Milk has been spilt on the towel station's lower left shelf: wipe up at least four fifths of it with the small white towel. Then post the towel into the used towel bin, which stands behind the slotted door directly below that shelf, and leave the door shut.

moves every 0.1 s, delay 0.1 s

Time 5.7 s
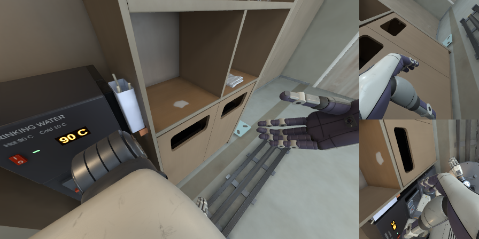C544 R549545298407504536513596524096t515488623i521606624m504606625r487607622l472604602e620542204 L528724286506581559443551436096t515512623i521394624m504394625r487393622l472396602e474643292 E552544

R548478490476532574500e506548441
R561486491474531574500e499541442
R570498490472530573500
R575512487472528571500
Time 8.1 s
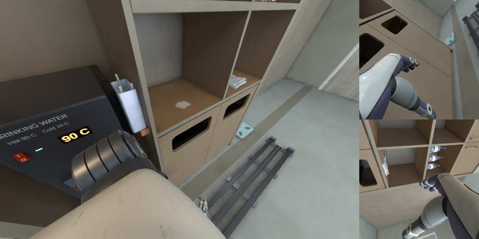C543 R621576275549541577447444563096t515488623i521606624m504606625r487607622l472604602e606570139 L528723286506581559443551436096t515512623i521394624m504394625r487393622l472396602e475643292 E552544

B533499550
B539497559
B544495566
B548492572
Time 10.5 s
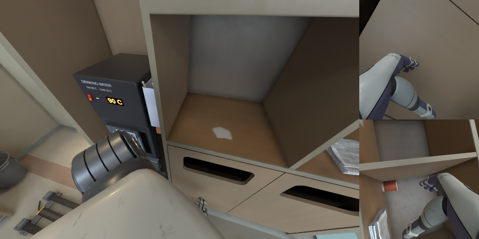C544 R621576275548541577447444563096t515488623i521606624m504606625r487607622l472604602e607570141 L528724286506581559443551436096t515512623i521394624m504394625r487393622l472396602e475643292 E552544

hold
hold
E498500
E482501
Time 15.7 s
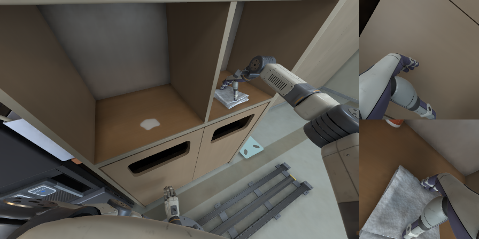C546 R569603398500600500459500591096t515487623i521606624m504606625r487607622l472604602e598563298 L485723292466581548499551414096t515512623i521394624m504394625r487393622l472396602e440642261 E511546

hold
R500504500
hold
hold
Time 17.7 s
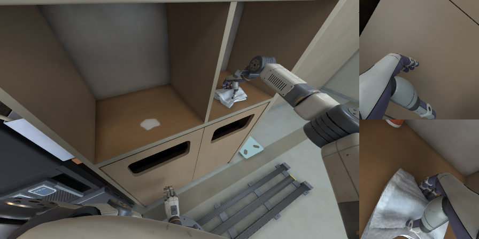C546 R569603398500600500459500591065t515505624i521585626m504586625r488584621l473580609e598563298 L485723292466581548499551414096t515512623i521394624m504394625r487393622l472396602e440642261 E511546

Ri500495500m500495500r500495500
R501504500m500495500r500495500l500495500
Rt500501500i500496500m500495500r500495500l500495500
Ri501495500m500495500r500495500l500495500
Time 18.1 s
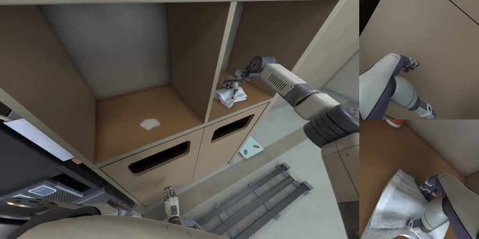C546 R569603398501600500459500591060t515506624i520581626m504580625r488579621l473574609e598563298 L485723292466581548499551414096t515512623i521394624m504394625r487393622l472396602e440642261 E511546

Rm500495500r500495500l500495500
Ri500495500m500495500r500495500l500495500
Ri500495500m500496500r500495500l500495500
Ri500495500m500496500r500495500l500495500
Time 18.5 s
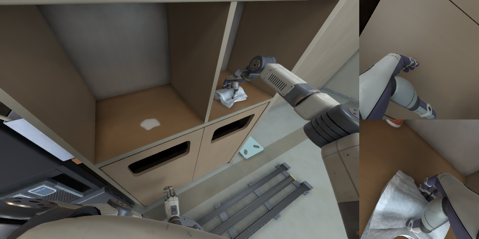C546 R569603398500600500459500591056t515505624i521577626m504575625r488574621l473568609e598563298 L485723292466581548499551414096t515512623i521394624m504394625r487393622l472396602e440642261 E511546

Ri500494500m500496500r500495500l500495500
Ri500494500m500496501r500495500l500495500
Ri500494500m500496501r500495500l500495500
R501505500i500494499m500496500r500495500l500495500
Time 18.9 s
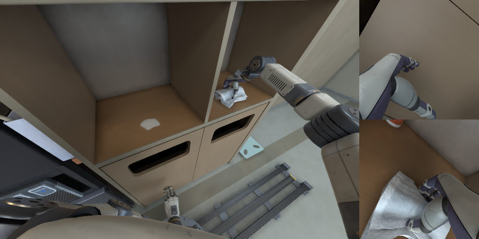C546 R569603398500600500459500591050t515505624i521570626m504570625r488567622l472561609e598563298 L485723292466581548499551414096t515512623i521394624m504394625r487393622l472396602e440642261 E511546

Ri500493500m500495500r500495500l500495500
Ri500494500m500495500r500495500l500495500
R501504500i500495500m500496500r500495500l500495500
Ri500493499m500495500r500495500l500495500
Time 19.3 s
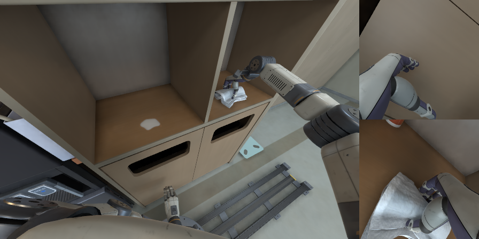C546 R569603398500600500459500591044t515505624i521564626m504564625r488562622l472555609e598563298 L485723292466581548499551414096t515512623i521394624m504394625r487393622l472396602e440642261 E511546

Ri500493499m500495500r500495500l500495500
Ri500494500m500496500r500494500
Ri500495500m500496500r500494500
Ri500494500m500496500r500494500
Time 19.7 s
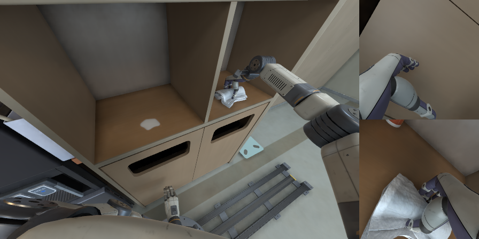C546 R569603398501600500459500591038t515505624i521558626m504558625r488555622l472549609e598563298 L485723292466581548499551414096t515512623i521394624m504394625r487393622l472396602e440642261 E511546

Ri500493499m500496500r500494499
Ri500493499m500496500r500494499
R501505500i500493498m500496500
Rm500496500
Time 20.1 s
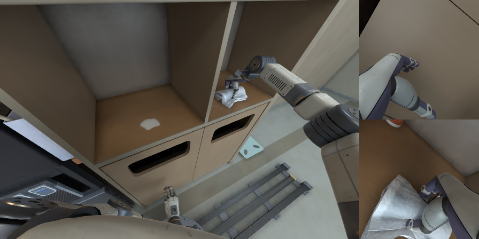C546 R569603398500600500459500591033t515505624i521552626m504553625r487549622l472549609e598563298 L485723292466581548499551414096t515512623i521394624m504394625r487393622l472396602e440642261 E511546

Ri500495499m500496500
Rm500496500
Rt500512500i499499500m500500501
R501504500t502530497i498492497m500496498
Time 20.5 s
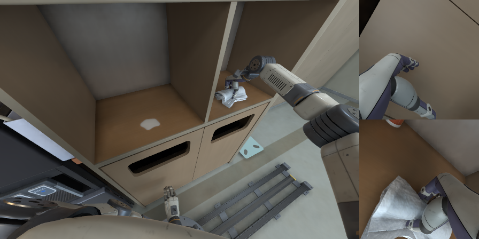C546 R569603399501600500459500591029t515505624i522549625m504549625r487547621l472549609e598563298 L485723292466581548499551414096t515512623i521394624m504394625r487393622l472396602e440642261 E511546

Rt503547490i497483492m501491495
Rt506555481i497475487m501486493
Rt506550481i497476487m501486493
Rt505549480
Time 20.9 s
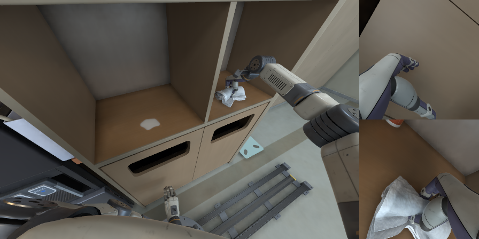C546 R569603399501600500459500591014t515518624i521547624m505548625r487547621l472549609e598563298 L485723292466581548499551414096t515512623i521394624m504394625r487393622l472396602e440642261 E511546

Rt506550479
Rt506551479
hold
hold
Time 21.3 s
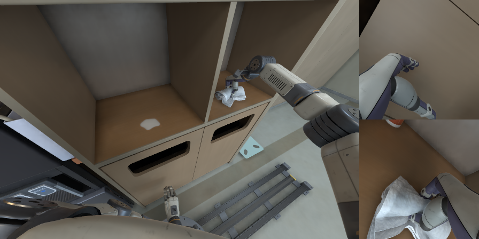C546 R569603399501600500459500591013t515519624i521547625m504548625r487548621l472549609e598563298 L485723292466581548499551414096t515512623i521394624m504394625r487393622l472396602e440642261 E511546

hold
Rt506551478
hold
hold
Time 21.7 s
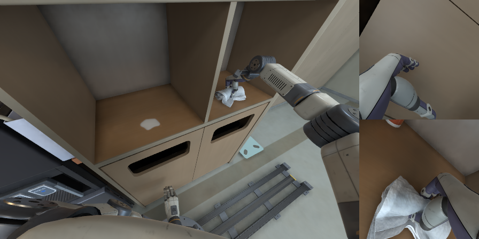C546 R569603399501600500459500591013t515520624i521548625m504548625r487548622l472549609e598563298 L485723292466581548499551414096t515512623i521394624m504394625r487393622l472396602e440642261 E511546

hold
hold
hold
hold
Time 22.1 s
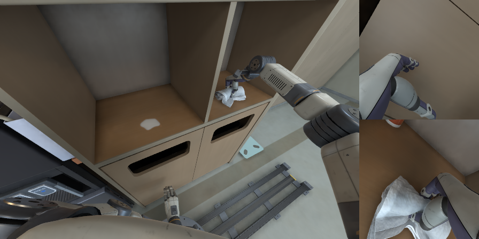C546 R569603399501600500459500591013t515520624i521548625m504548625r487548622l472549609e598563298 L485723292466581548499551414096t515512623i521394624m504394625r487393622l472396602e440642261 E511546

hold
hold
hold
hold
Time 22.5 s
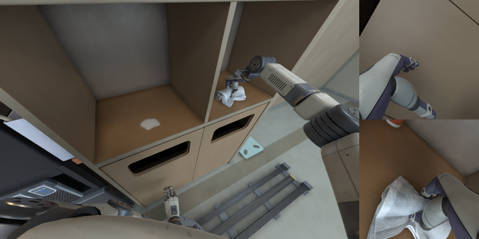C546 R569603399501600500459500591013t515520624i521548625m504548626r487548622l472549609e598563298 L485723292466581548499551414096t515512623i521394624m504394625r487393622l472396602e440642261 E511546

hold
hold
hold
hold
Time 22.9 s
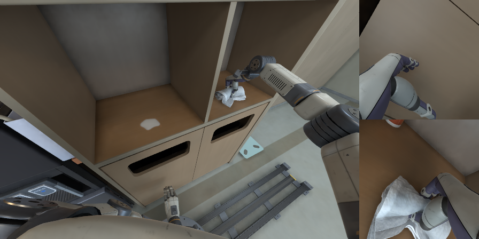C546 R569603399501600500459500591013t515520624i521548625m504548626r487548622l472549609e598563298 L485723292466581548499551414096t515512623i521394624m504394625r487393622l472396602e440642261 E511546

hold
hold
hold
hold
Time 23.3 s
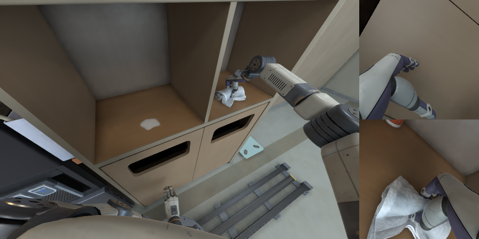C546 R569603399501600500459500591013t515520624i521548625m504548626r487548622l472549609e598563298 L485723292466581548499551414096t515512623i521394624m504394625r487393622l472396602e440642261 E511546

Rm501486492
hold
hold
hold
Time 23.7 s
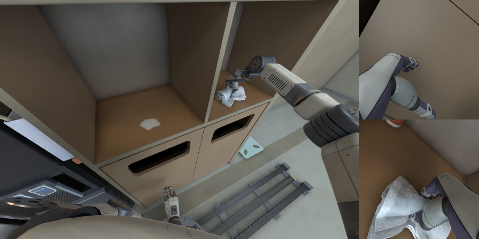C546 R569603399501600500459500591013t515520624i521548625m504548626r487548622l472549609e598563298 L485723292466581548499551414096t515512623i521394624m504394625r487393622l472396602e440642261 E511546

hold
hold
hold
hold
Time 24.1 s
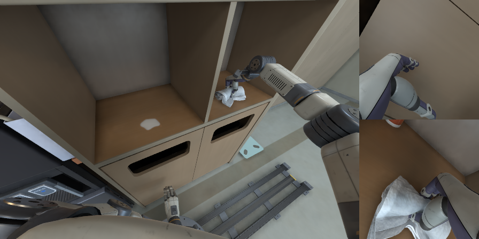C546 R569603399501600500459500591013t515520624i521548625m504548626r487548622l472549609e598563298 L485723292466581548499551414096t515512623i521394624m504394625r487393622l472396602e440642261 E511546

hold
hold
hold
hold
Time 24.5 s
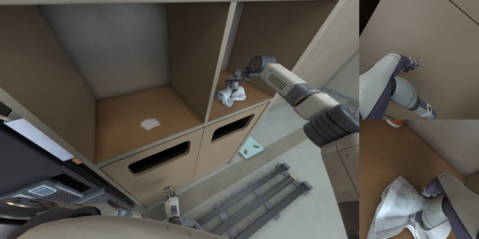C546 R569603399501600500459500591013t515520624i521548625m504548626r487548622l472549609e598563298 L485723292466581548499551414096t515512623i521394624m504394625r487393622l472396602e440642261 E511546

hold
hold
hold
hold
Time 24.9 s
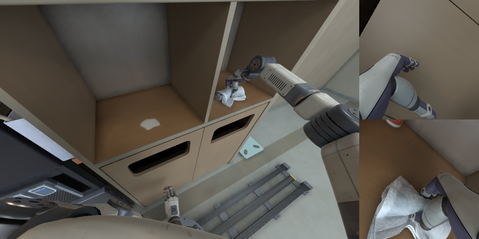C546 R569603399501600500459500591013t515520624i521548625m504548626r487548622l472549609e598563298 L485723292466581548499551414096t515512623i521394624m504394625r487393622l472396602e440642261 E511546

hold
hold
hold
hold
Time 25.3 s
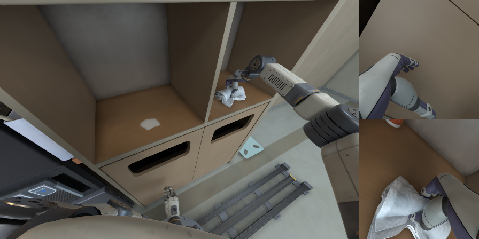C546 R569603399501600500459500591013t515520624i521548625m504548626r487548622l472549609e598563298 L485723292466581548499551414096t515512623i521394624m504394625r487393622l472396602e440642261 E511546

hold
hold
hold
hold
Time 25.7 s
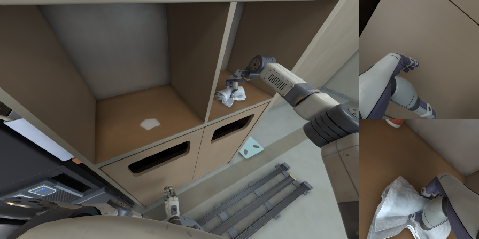C546 R569603399501600500459500591013t515520624i521548625m504548626r487548622l472549609e598563298 L485723292466581548499551414096t515512623i521394624m504394625r487393622l472396602e440642261 E511546

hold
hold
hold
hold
